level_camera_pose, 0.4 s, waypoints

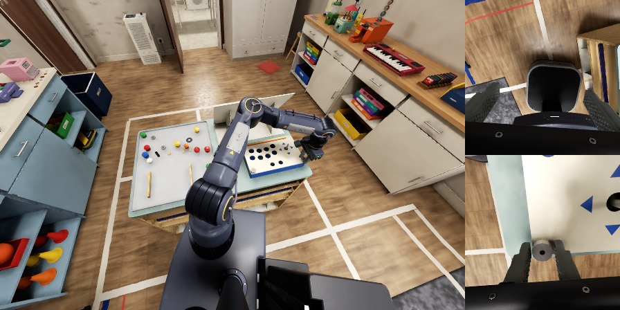R 367 685 429, 0 100 0, -25 0 97, 30. L -467 378 -148, 0 100 0, 12 0 99, 110. Base. Head -83 57. Camera 755, 0 83 55, 100 0 0
R592671357500600500475500597030 L383595213500600500512500599110 B500500500 E500500

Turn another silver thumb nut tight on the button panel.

R592671357500600500465500594034 E501500
